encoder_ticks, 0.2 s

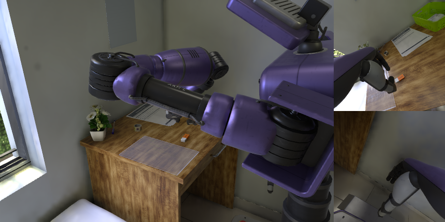R joints -35 1 -31 142 -59 -109 98, 204 -329 467, 0 0 -100, 3 -100 0, 118, tips 16 -21 214, 37 123 219, 7 123 219, -22 124 213, -48 128 191. L joints 114 15 -94 128 66 -99 118, 575 -7 842, 0 -2 -100, -100 -10 0, 16, tips 29 -52 196, 30 -112 198, 11 -76 130, -17 -70 116, -37 -68 104. Torso joints 257. Camera -24 1036 1445, 50 -76 -41, -84 -54 -2
1653,2058,1697,3668,1381,810,3162,118,16,-21,214,37,123,219,7,123,219,-22,124,213,-48,128,191,3343,2219,981,3506,2804,925,3390,16,29,-52,196,30,-112,198,11,-76,130,-17,-70,116,-37,-68,104,257

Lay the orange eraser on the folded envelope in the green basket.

1653,2058,1696,3670,1380,809,3161,118,16,-22,215,37,124,220,7,123,220,-22,124,213,-48,128,191,3331,2209,964,3504,2788,926,3398,15,29,-52,196,29,-112,198,11,-77,130,-17,-71,116,-37,-68,104,255
